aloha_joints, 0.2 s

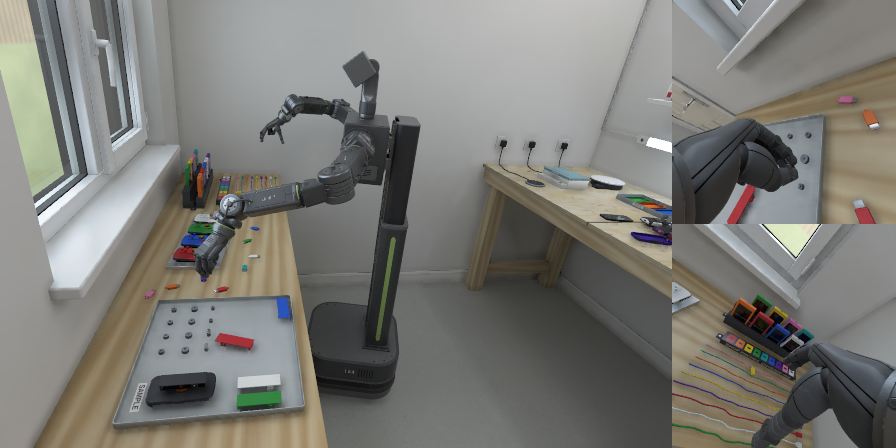R joints 102 72 -91 126 69 -75 56, 481 -266 1083, 0 -1 -100, 100 0 0, 81, tips 13 -11 103, 20 90 104, 5 89 105, -8 34 55, -18 33 50. L joints 40 85 -57 83 51 -56 71, 456 632 906, -1 1 -100, -55 -84 0, 2, tips 13 -31 105, 20 -44 105, 5 -46 106, -8 -35 51, -18 -34 46. Torso joints 738. Base. Camera 59 1562 1525, 4 -91 -42, -99 -8 8
[0.703, 1.484, -0.994, 1.453, 0.894, -0.971, 1.234, 0.02, 0.013, -0.031, 0.105, 0.020, -0.044, 0.105, 0.005, -0.046, 0.106, -0.008, -0.035, 0.051, -0.018, -0.034, 0.046, 1.782, 1.264, -1.589, 2.193, 1.201, -1.305, 0.974, 1.00, 0.013, -0.011, 0.103, 0.020, 0.090, 0.104, 0.005, 0.089, 0.105, -0.008, 0.034, 0.055, -0.018, 0.033, 0.050, 0.738, 0.000, 0.000, 0.000]

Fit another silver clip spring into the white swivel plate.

[0.735, 1.397, -0.968, 1.603, 0.795, -1.089, 1.276, 0.00, 0.012, -0.037, 0.102, 0.020, -0.043, 0.105, 0.005, -0.041, 0.104, -0.008, -0.035, 0.050, -0.018, -0.034, 0.045, 1.782, 1.264, -1.589, 2.193, 1.201, -1.305, 0.974, 0.99, 0.013, -0.011, 0.103, 0.020, 0.090, 0.104, 0.005, 0.089, 0.105, -0.008, 0.034, 0.055, -0.018, 0.033, 0.050, 0.738, 0.000, 0.000, 0.001]
